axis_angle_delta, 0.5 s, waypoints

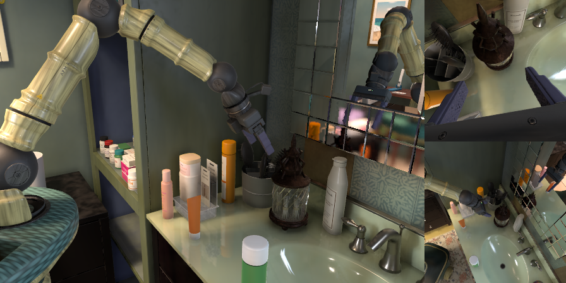R 415 -497 1092, 31 -43 -85, -81 -58 0, 87. Camera -518 -580 1410, 92 22 -32, 23 -97 0

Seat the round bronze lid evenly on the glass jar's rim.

position: -0.1 0.2 0.2; rotation: 0.83 0.54 0.18 0.2
